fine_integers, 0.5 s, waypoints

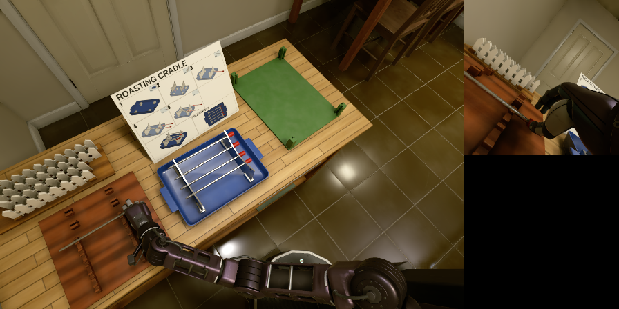R 574 -570 845, 23 -50 -84, 21 -81 54, 22, tips 13 22 105, 20 57 105, 5 57 105, -8 34 56, -18 33 50. Base. Camera 375 -308 1695, -20 -37 -91, -94 35 6
57432,-56963,84462,25494,3586,2189,2204,1284,2193,10454,2018,5650,10509,506,5664,10527,-805,3412,5556,-1766,3310,5032,0,0,0

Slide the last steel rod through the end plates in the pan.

58634,-58762,81451,25489,3594,2190,2194,1303,2294,10452,2002,5605,10516,484,5685,10489,-808,3422,5547,-1748,3311,5045,-3,-2,6
